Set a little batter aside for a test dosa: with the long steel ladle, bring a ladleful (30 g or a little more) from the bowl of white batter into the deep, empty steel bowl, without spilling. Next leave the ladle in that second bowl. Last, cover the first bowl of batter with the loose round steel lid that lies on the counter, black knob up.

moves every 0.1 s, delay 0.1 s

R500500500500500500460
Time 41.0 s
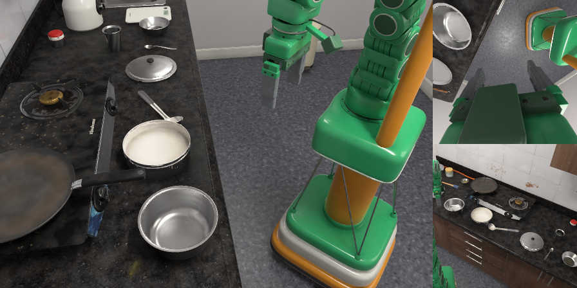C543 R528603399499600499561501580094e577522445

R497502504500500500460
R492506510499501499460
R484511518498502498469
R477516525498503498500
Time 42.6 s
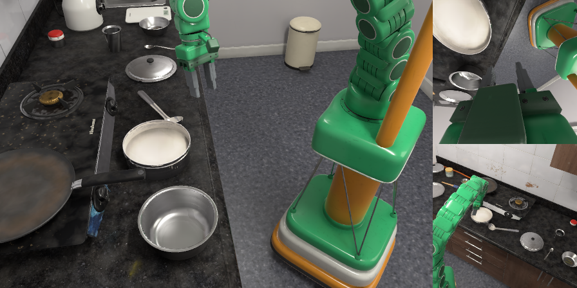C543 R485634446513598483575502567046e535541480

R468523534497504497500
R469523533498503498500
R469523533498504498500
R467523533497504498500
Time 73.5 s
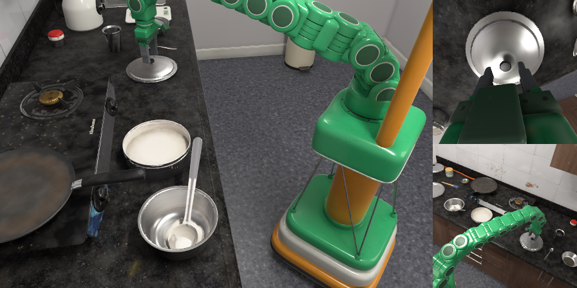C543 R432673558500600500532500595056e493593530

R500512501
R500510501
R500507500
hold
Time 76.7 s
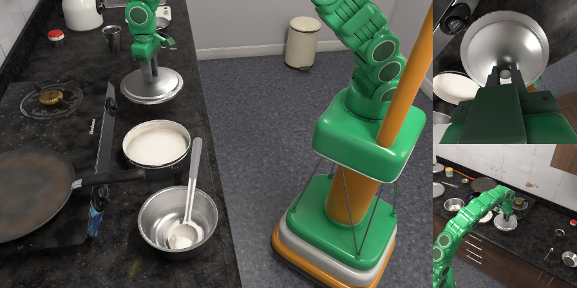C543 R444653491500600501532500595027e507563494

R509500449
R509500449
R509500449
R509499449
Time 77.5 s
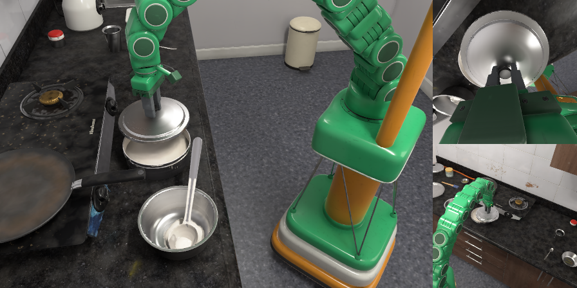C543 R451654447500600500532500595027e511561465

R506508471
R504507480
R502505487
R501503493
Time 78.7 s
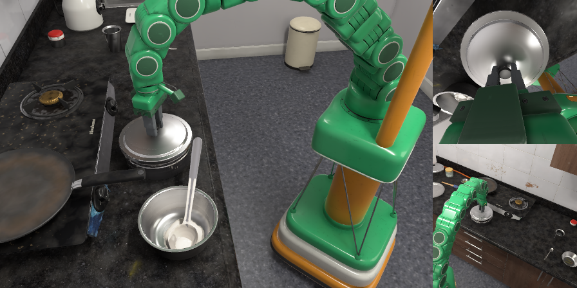C543 R453658434500600500532500595027e512564455

hold
R500500500
R500502501
R500504502
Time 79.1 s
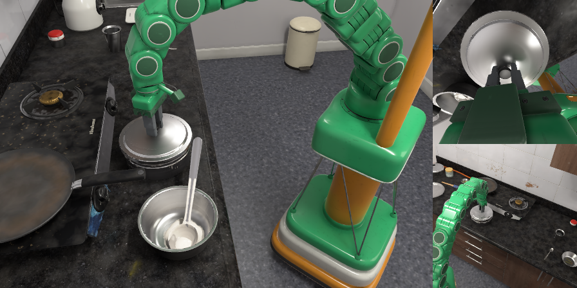C543 R453658434500600500532500595027e512564455

R500504502
R499504502
R499504501
R500504500
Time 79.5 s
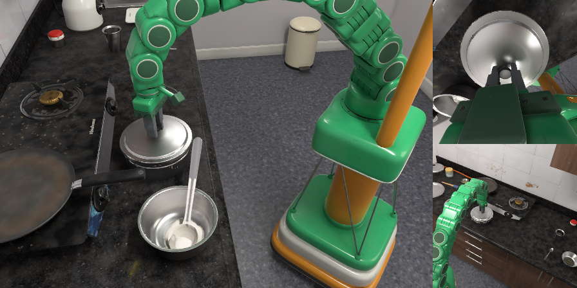C543 R453660435500600500532500595027e511565455

R500504500
R500503501
R500503500
R500503500
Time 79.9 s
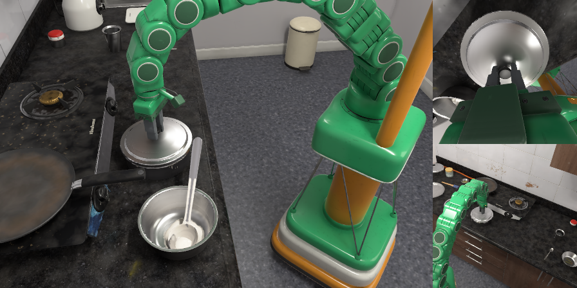C543 R453662435500600500532500595027e511566455

R500503500
R500503500
R501503500
R500499500
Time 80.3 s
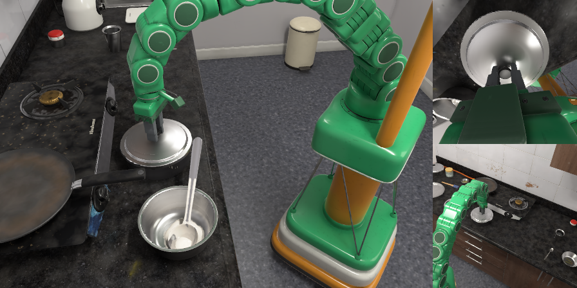C543 R453663435500600499532501595027e511567455

hold
hold
hold
hold
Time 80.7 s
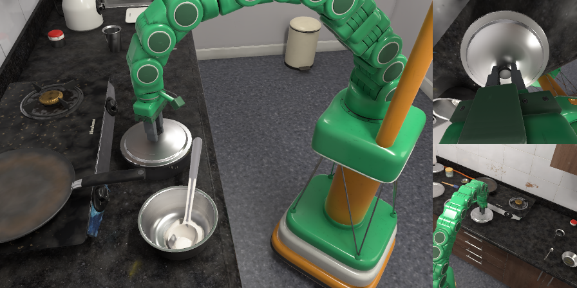C543 R453663435500600500532500595027e511567455

hold
R501500501500501500538
hold
hold
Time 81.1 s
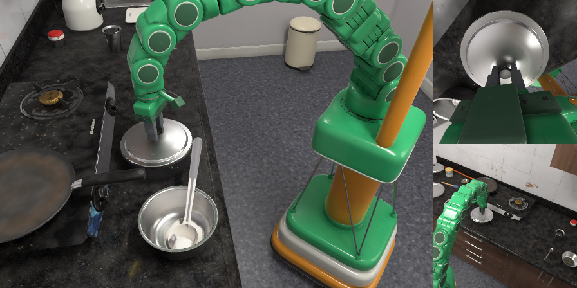C543 R453663435500600500532501595033e511567455

hold
hold
hold
R500496500
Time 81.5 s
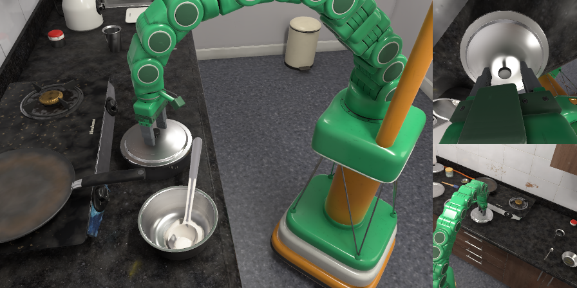C543 R453664436500600500533500595065e511567455

R500489500
R500480500
R502470500
R505462501
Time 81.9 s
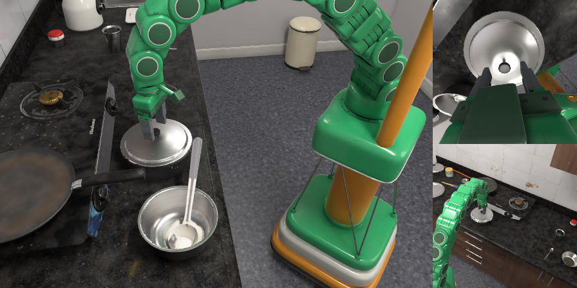C543 R453657436500600500532500595065e512564455

R509457503
R513455505
R516455506
R516459505
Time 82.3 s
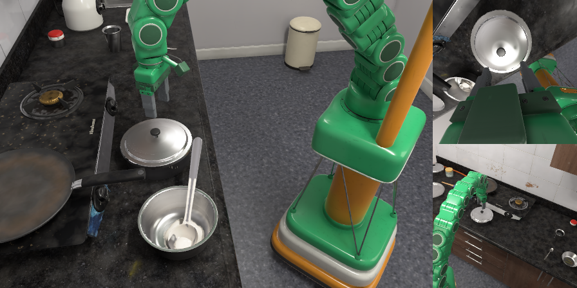C543 R458638437499600500532501595065e519553457

R512469503
R508482502
R504493501
hold
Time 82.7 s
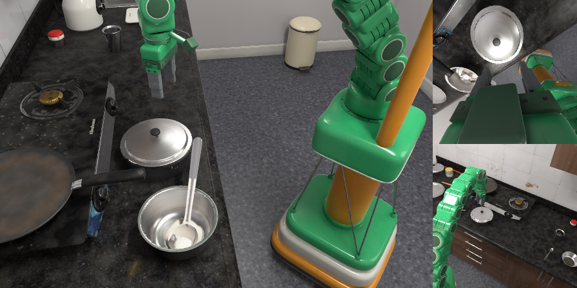C543 R462626438499600500533500595065e525545460

hold
hold
hold
hold
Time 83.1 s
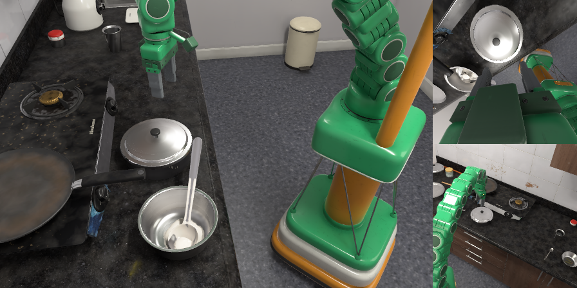C543 R462626438500600500533500595065e525545460

hold
hold
hold
hold
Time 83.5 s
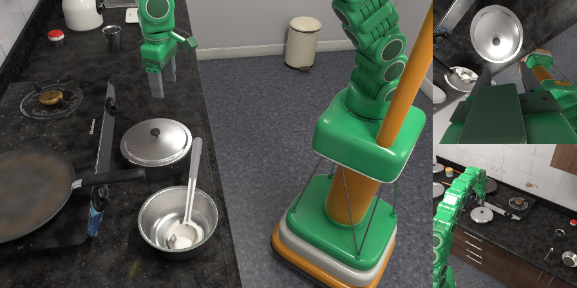C543 R462626438500600500533500595065e525545459

hold
hold
hold
hold
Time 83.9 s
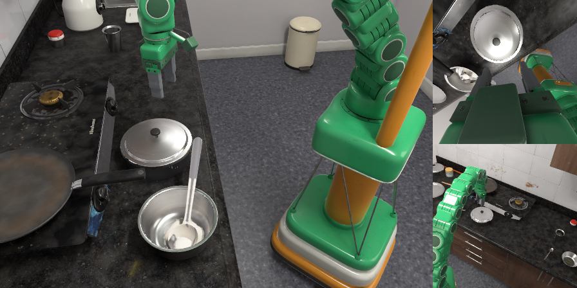C543 R462626438500600500533500595065e525545459

hold
hold
hold
hold
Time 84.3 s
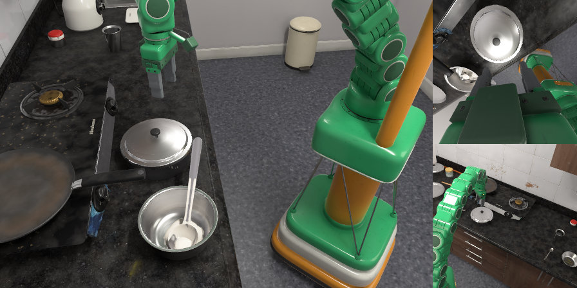C543 R462626438500600500533500595065e525545459

done
